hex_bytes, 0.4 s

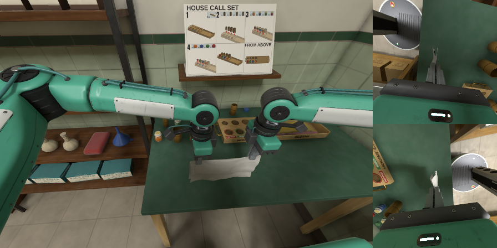R 228 405 309, -1 100 0, 8 0 -100, 2. L 40 406 291, -1 100 -1, -8 1 100, 2. Base. Head -8 40. Camera 1415, 0 65 76, 100 0 0

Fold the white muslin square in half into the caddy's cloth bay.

7FB7FA806800800800FFF8088017FB800800800FFF800800800800800
